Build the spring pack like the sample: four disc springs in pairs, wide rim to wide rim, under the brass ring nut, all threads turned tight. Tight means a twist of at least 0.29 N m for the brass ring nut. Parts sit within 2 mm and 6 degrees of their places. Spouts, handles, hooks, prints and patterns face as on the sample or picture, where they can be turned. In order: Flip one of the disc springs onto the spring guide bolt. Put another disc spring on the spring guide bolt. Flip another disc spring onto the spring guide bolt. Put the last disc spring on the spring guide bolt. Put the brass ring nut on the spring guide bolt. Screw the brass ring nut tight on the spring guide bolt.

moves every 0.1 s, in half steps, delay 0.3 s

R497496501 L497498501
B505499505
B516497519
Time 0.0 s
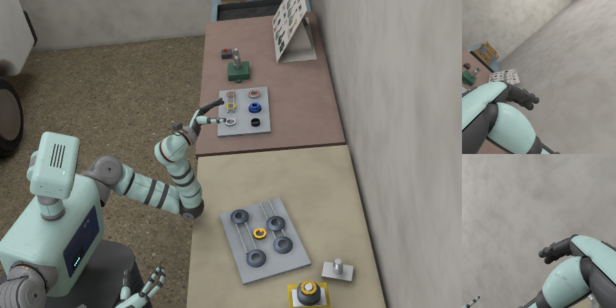C541 R411764450518483597592469477081t513490603i518589604m503590605e343841404 L461745580598483511511500401081t513510603i518411604m503411605e424826560

R504500500 B531495536
B543494549
B549493556
L508500502 B548493556
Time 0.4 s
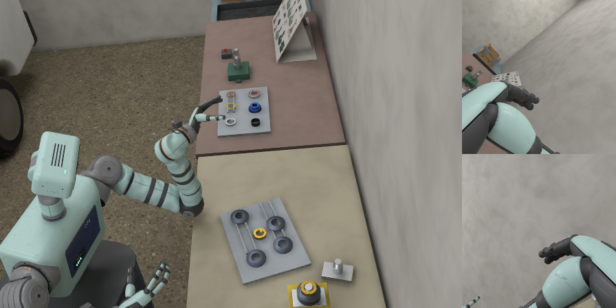C541 R416763451514483598593468481081t513490603i518589604m503590605e349841403 L461744584597482515515500401081t513510603i518411604m503411605e425826562

B542494549
B530495536
B515497518
hold
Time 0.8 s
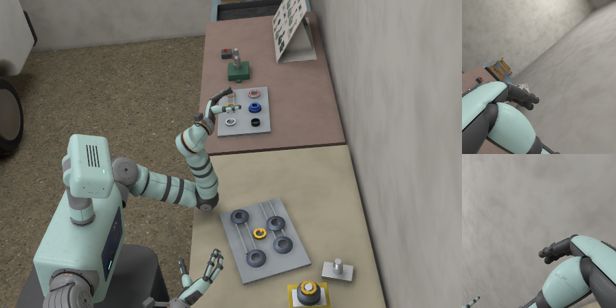C541 R449765459498483599595470497081t513490603i518589604m503590605e385841401 L471745596594483531531501405081t513510603i518411604m503411605e435826570

hold
hold
hold
hold
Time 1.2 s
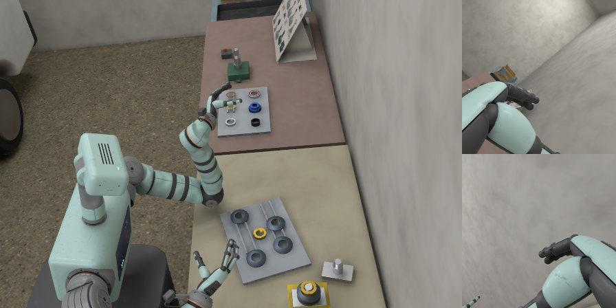C541 R454764463493483598595469501081t513490603i518589604m503590605e400841401 L470744602592482535536500407081t513510603i518411604m503411605e439826573

hold
hold
hold
hold
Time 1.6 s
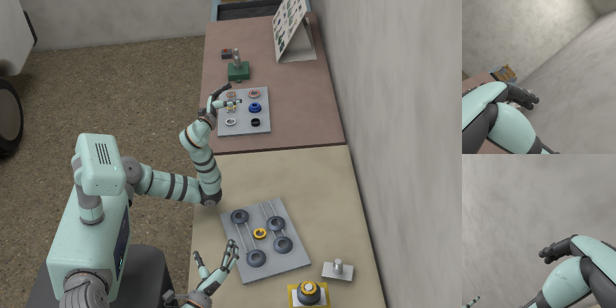C541 R455764463493483598595469501081t513490603i518589604m503590605e400841401 L471745601592483535536500407081t513510603i518411604m503411605e439826573

hold
L498496504501498498500
L491492509503494495500
L479482516508490488500e492506521
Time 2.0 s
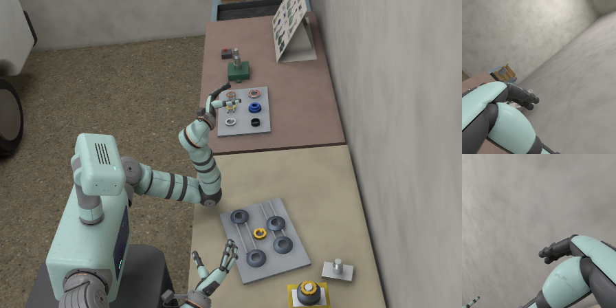C541 R455764463493483598595469501081t513490603i518589604m503590605e400841401 L470744601592483535536500407081t513510603i518411604m503411605e439826573

L466472524514484480500e487508531
L458462526521478475500e482510547
L449450522530476466500e475510561
L441442512540478459500e468510571
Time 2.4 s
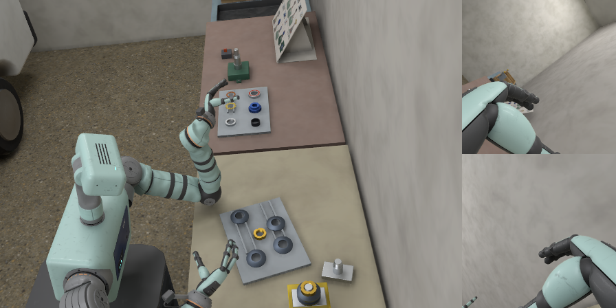C541 R455764462493483598595469501081t513490603i518589604m503590605e400841401 L467742604588475540542502409081t513510603i518411604m503411605e438826576

L437434492552482456500e459506580
L440430464565490458500e451500587
L447436435578500462500e442494592
L462450404590514470500e435486593
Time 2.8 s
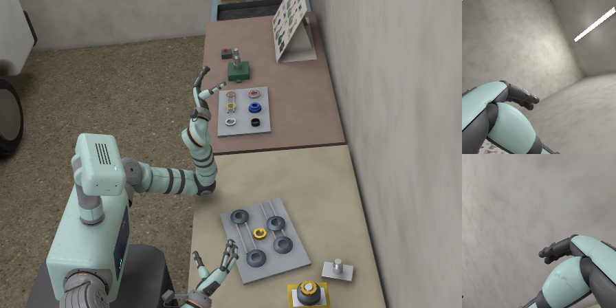C541 R455764463493483598595469501081t513490603i518589604m503590605e400841401 L455730607570442542558511419081t513510603i518411604m503411605e433828588

L484472377596526484500e431476593
L505504360603538503500e425464590
L526542355603546525500e422454584
L540580362599548548500e423442576
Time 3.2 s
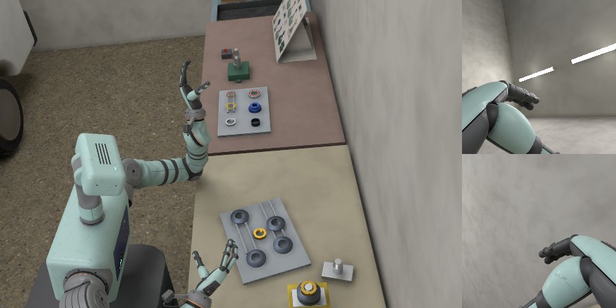C541 R455764463493483598595469501081t513490603i518589604m503590605e400841401 L445717588552415493561543433081t513510603i518411604m503410605e421827607

L547612380589546568500e428434565
L550636406577540584500e435428555
L547650436566530594500e443422544
L540654464556516600500e455424534
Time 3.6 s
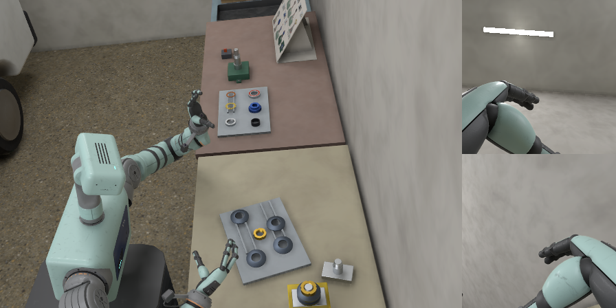C541 R455764463493483598595469501081t513490603i518589604m503590605e400841401 L451727559553452430531588463081t513510603i518411604m503410605e405817625

L532652489546500602500e460422527
L520644510538488596500e467422517
L514630527531478588500e474426512
L507612537526472579500e483436507
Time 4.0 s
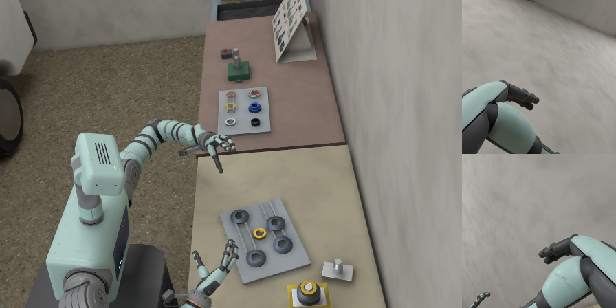C541 R455764463493483598595469501081t513490603i518589604m503590605e400841401 L463767543537534414451586514081t513510603i518411604m503410605e393802635

L503596544523466567500e488440503
L501580545520466554500e494446499
L495564542517468544500e497456496
L493546537516472532500e496460498
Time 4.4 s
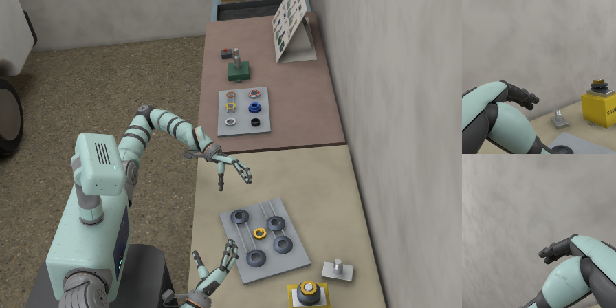C541 R455764463493483598595469501081t513490603i518589604m503590605e400841401 L465797550516569429407535514081t513510603i518411604m503410605e387788638

L494532530512478521500
L495518520509486513500
L496508509505492507500
hold
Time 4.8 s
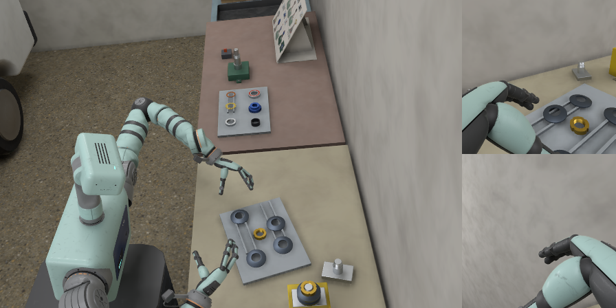C541 R455764463493483598595469501081t513490603i518589604m503590605e400841401 L465811560508580441400505493081t513510603i518411604m503410605e385778637

L496496500500500500500
hold
hold
hold
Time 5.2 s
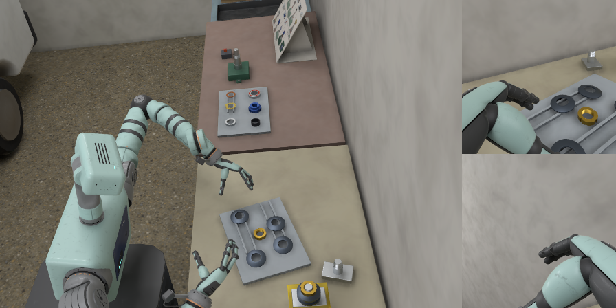C541 R455764463493483598595469501081t513490603i518589604m503590605e400841401 L464814562507582443401501488081t513510603i518411604m503410605e385775637

R498494499504496502500
R496488500511492505500e507500503
R495480502517486511500e509498504
R495472502524478514500e514498509
R494464499531472519500e518498513
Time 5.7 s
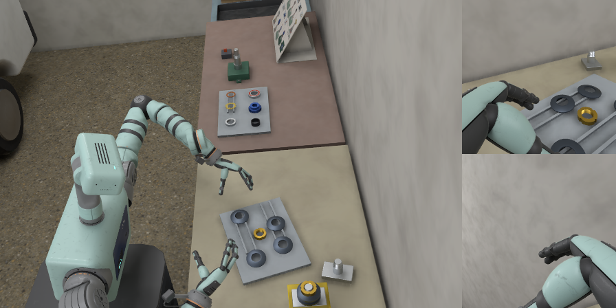C541 R455763463492482598595470502081t513490603i518589604m503590605e400841402 L464814562507582443401501488081t513510603i518411604m503410605e385776637

R495458496539466525500e522498515
R501452494545458531500e525496517
R505448489550450535500e528494520
R513446482555444542500e531494524
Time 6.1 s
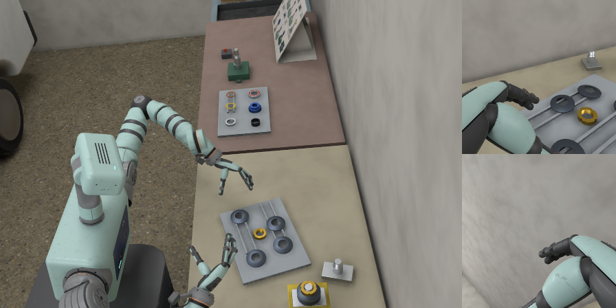C541 R454757463480464591597479513081t513490603i518589604m503590605e403840403 L464814562507582443401501488081t513510603i518411604m503410605e385776637

R523444476559438548500e534492525
R503500499501500503500
hold
R498496499
